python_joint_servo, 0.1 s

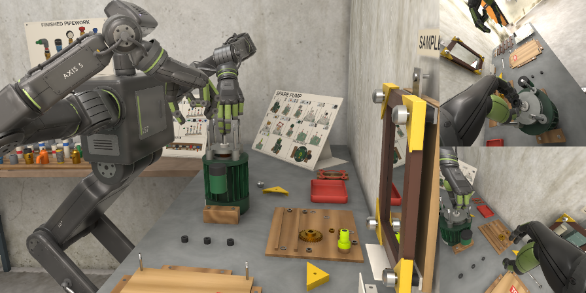R joints 118 84 -82 115 118 -74 6, 373 -283 344, 1 25 -97, 82 56 15, 43, tips 15 18 124, 24 75 125, 6 76 126, -10 40 66, -22 40 60. L joints 122 38 -100 126 104 -49 22, 332 5 254, 0 1 -100, -37 93 1, 16, tips 15 -29 125, 24 -61 126, 6 -59 125, -10 -43 56, -22 -41 52. Torso joints 325. Base. Camera 723 -1034 487, -36 90 -25, 93 36 -5
right.servo_j([2.064, 1.473, -1.432, 2.008, 2.059, -1.298, 0.108])
right.gripper.move(0.043)
right.move_thumb(0.015, 0.018, 0.124)
right.move_index(0.024, 0.075, 0.125)
right.move_middle(0.006, 0.076, 0.126)
right.move_ring(-0.010, 0.040, 0.066)
right.move_little(-0.022, 0.040, 0.060)
left.servo_j([2.137, 0.658, -1.737, 2.203, 1.814, -0.861, 0.384])
left.gripper.move(0.016)
left.move_thumb(0.015, -0.029, 0.125)
left.move_index(0.024, -0.061, 0.126)
left.move_middle(0.006, -0.059, 0.125)
left.move_ring(-0.010, -0.043, 0.056)
left.move_little(-0.022, -0.041, 0.052)
torso.move(0.325)
base.move(0.000, 0.000, 0.000)

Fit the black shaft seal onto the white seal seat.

right.gripper.move(0.042)
left.servo_j([2.122, 0.657, -1.753, 2.217, 1.777, -0.845, 0.403])
left.gripper.move(0.002)
left.move_thumb(0.017, -0.039, 0.122)
left.move_index(0.023, -0.053, 0.123)
left.move_middle(0.006, -0.056, 0.124)
